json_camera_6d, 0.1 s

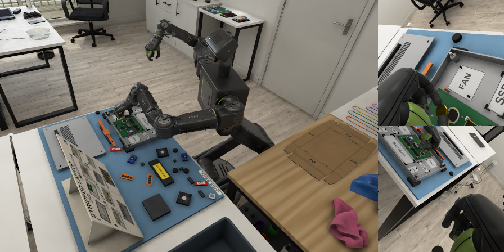R -227 -427 1667, -7 77 63, -58 48 -65, 17, tips 17 24 107, 17 70 108, 7 43 74, -10 40 66, -21 39 59. L -366 -44 1438, -7 77 63, 100 1 9, 7, tips 18 -31 106, 18 -61 108, 6 -45 66, -10 -41 59, -22 -41 54. Base. Camera 954, 7 -77 -64
{"right": {"position": [-0.227, -0.427, 1.667], "rotation": [0.811, 0.415, -0.413, -0.581, 0.484, -0.654], "gripper": 0.017, "thumb": [0.017, 0.024, 0.107], "index": [0.017, 0.070, 0.108], "middle": [0.007, 0.043, 0.074], "ring": [-0.010, 0.040, 0.066], "little": [-0.021, 0.039, 0.059]}, "left": {"position": [-0.366, -0.044, 1.438], "rotation": [-0.059, -0.636, 0.770, 0.996, 0.013, 0.087], "gripper": 0.007, "thumb": [0.018, -0.031, 0.106], "index": [0.018, -0.061, 0.108], "middle": [0.006, -0.045, 0.066], "ring": [-0.010, -0.041, 0.059], "little": [-0.022, -0.041, 0.054]}, "base": [0.000, 0.000, 0.000]}

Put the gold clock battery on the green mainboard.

{"right": {"position": [-0.227, -0.427, 1.667], "rotation": [0.811, 0.415, -0.413, -0.581, 0.484, -0.654], "gripper": 0.018, "thumb": [0.017, 0.024, 0.107], "index": [0.018, 0.069, 0.108], "middle": [0.007, 0.043, 0.074], "ring": [-0.010, 0.040, 0.065], "little": [-0.021, 0.039, 0.059]}, "left": {"position": [-0.368, -0.031, 1.452], "rotation": [-0.065, -0.637, 0.768, 0.995, 0.014, 0.096], "gripper": 0.002, "thumb": [0.017, -0.033, 0.105], "index": [0.019, -0.057, 0.106], "middle": [0.006, -0.045, 0.066], "ring": [-0.010, -0.041, 0.060], "little": [-0.021, -0.040, 0.054]}, "base": [0.000, 0.000, 0.000]}
